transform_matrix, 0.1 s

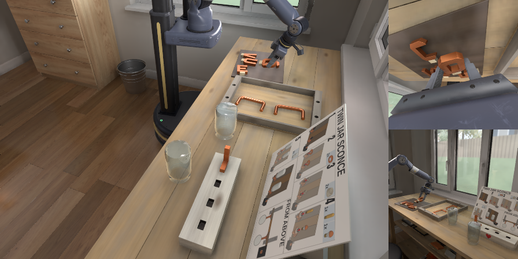R 481 -244 75, -38 23 -89, -7 -97 -22, 53. Base. Camera 411 -1521 695, -19 73 -66, 97 24 -1
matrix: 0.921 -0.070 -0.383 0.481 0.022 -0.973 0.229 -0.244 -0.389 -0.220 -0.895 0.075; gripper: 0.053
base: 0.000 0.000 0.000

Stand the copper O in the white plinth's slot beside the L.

matrix: 0.962 -0.019 -0.272 0.479 0.068 -0.949 0.309 -0.244 -0.264 -0.316 -0.911 0.079; gripper: 0.044
